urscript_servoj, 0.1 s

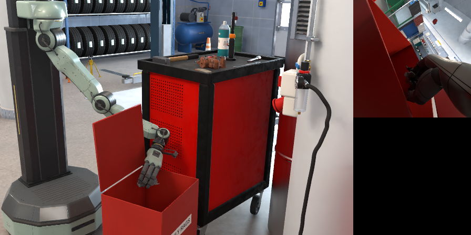R joints -33 36 34 -62 -84 83, 665 132 472, -2 -53 -85, 73 -59 34, 45, tips 17 24 148, 27 88 150, 5 87 150, -16 82 145. Torso joints 373. Camera 1932 -910 1322, -68 66 -31, 69 72 2
servoj([-0.5711, 0.6362, 0.5876, -1.0847, -1.4724, 1.4411])
rq_move(156)
set_thumb([0.017, 0.024, 0.148])
set_index([0.027, 0.088, 0.150])
set_middle([0.005, 0.087, 0.150])
set_ring([-0.016, 0.082, 0.145])
set_torso([0.373])

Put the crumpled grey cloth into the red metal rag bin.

servoj([-0.5711, 0.6125, 0.6614, -1.0809, -1.4951, 1.3972])
rq_move(190)
set_thumb([0.021, 0.055, 0.140])
set_index([0.027, 0.072, 0.146])
set_middle([0.005, 0.078, 0.148])
set_ring([-0.016, 0.080, 0.144])
set_torso([0.348])
